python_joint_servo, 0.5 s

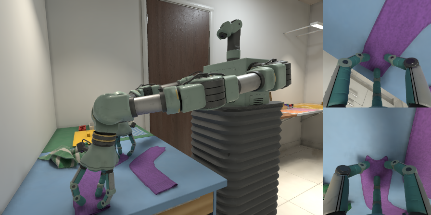R joints 78 21 -87 74 -132 103 103, 582 -120 816, 0 0 -100, -13 99 0, 40, tips 0 -28 147, 24 14 146, -24 13 146. L joints 81 8 -89 31 -123 84 -118, 721 159 818, 21 0 -98, -45 -89 -9, 39, tips 0 27 146, 24 -14 146, -23 -14 146. Torso joints 325. Base. Camera 734 607 1104, -44 -89 -11, -90 44 -2
right.servo_j([1.369, 0.374, -1.518, 1.286, -2.311, 1.800, 1.795])
right.gripper.move(0.040)
right.move_thumb(0.000, -0.028, 0.147)
right.move_index(0.024, 0.014, 0.146)
right.move_middle(-0.024, 0.013, 0.146)
left.servo_j([1.415, 0.142, -1.561, 0.536, -2.146, 1.463, -2.058])
left.gripper.move(0.039)
left.move_thumb(0.000, 0.027, 0.146)
left.move_index(0.024, -0.014, 0.146)
left.move_middle(-0.023, -0.014, 0.146)
torso.move(0.325)
base.move(0.000, 0.000, 0.000)

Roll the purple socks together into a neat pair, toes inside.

right.servo_j([1.354, 0.415, -1.518, 1.407, -2.331, 1.811, 1.869])
right.gripper.move(0.041)
right.move_thumb(0.000, -0.029, 0.147)
right.move_index(0.025, 0.014, 0.147)
right.move_middle(-0.025, 0.014, 0.147)
left.servo_j([1.419, 0.116, -1.583, 0.471, -2.112, 1.573, -2.153])
left.gripper.move(0.041)
left.move_thumb(0.000, 0.029, 0.146)
left.move_middle(-0.025, -0.014, 0.147)
